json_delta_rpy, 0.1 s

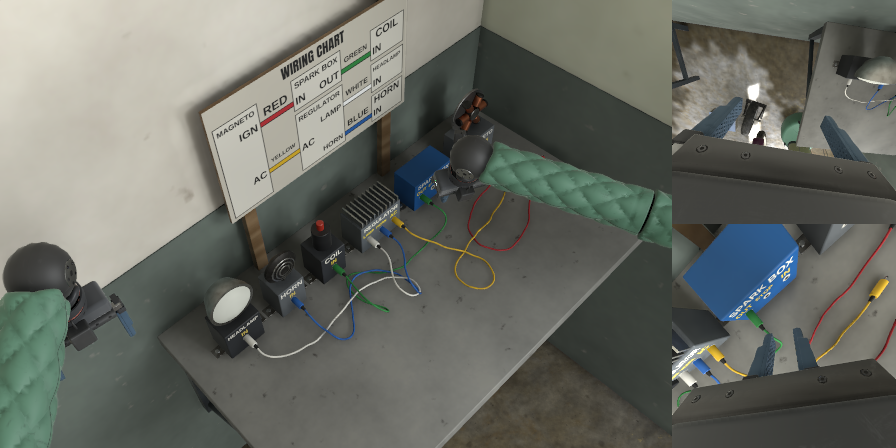R 854 -388 84, 32 -12 -94, -37 -93 0, 26. L 821 421 353, 0 0 -100, 0 -100 0, 110. Base. Camera 165 377 1288, 52 -33 -79, -60 -80 -6

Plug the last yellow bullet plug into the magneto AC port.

{"right": {"position": {"x": -3.6, "y": -28.7, "z": -1.1}, "rotation": {"roll": 0.1, "pitch": 0.0, "yaw": -6.7}}}
